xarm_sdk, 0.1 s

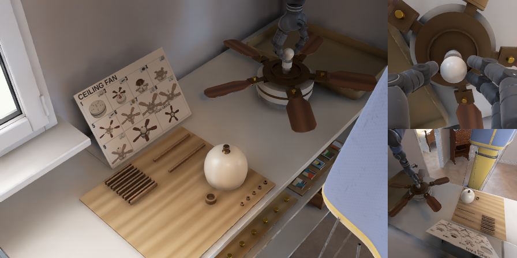R 864 -401 1013, -2 1 -100, 21 98 0, 46, tips 0 -35 177, 15 34 179, -15 33 179. Base. Camera -250 747 1996, 64 -39 -66, -55 -84 -3
arm.set_servo_cartesian([864.1, -401.5, 1013.4, 179.7, -1.1, 168.1])
arm.set_gripper_position(256)
arm.move_thumb(0.0, -34.9, 176.9)
arm.move_index(15.2, 33.9, 178.5)
arm.move_middle(-15.2, 33.3, 178.6)
base.move(0.0, 0.0, 0.0)

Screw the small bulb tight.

arm.set_servo_cartesian([864.4, -400.6, 1013.5, 179.7, -1.1, 193.1])
arm.set_gripper_position(258)
arm.move_thumb(0.0, -34.8, 176.9)
arm.move_index(15.2, 34.4, 178.5)
arm.move_middle(-15.2, 33.1, 178.6)
